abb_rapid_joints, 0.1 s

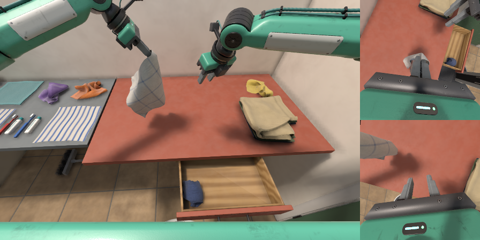R joints 113 37 -102 107 91 -67 45, 618 -97 1136, 38 21 -90, 45 -89 -2, 34. L joints 103 39 -84 88 115 -72 -27, 662 107 1205, 14 -56 -82, -97 -23 -1, 2. Torso joints 654. Base. Head 0 48. Camera 135 0 1442, 67 0 -75, 0 -100 0
T_ROB_R: MoveAbsJ [113.2,37.1,-102.1,107.2,91.1,-67.2,45.1], vmax, fine, tool0;
T_ROB_R: g_MoveTo 33.9;
T_ROB_L: MoveAbsJ [102.6,39.2,-84.4,88.1,114.6,-71.6,-26.9], vmax, fine, tool0;
T_ROB_L: g_MoveTo 1.8;
Set_torso [653.6];
Set_base [0.0,0.0,0.0];
Set_head [-0.1,48.1];

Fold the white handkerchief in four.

T_ROB_R: MoveAbsJ [111.7,40.7,-102.4,110.7,87.6,-61.4,41.1], vmax, fine, tool0;
T_ROB_R: g_MoveTo 36.9;
T_ROB_L: MoveAbsJ [104.9,37.4,-85.6,86.1,114.3,-76.2,-26.7], vmax, fine, tool0;
T_ROB_L: g_MoveTo 0.0;
Set_torso [655.5];
Set_base [0.0,0.1,0.0];
Set_head [-0.2,48.1];
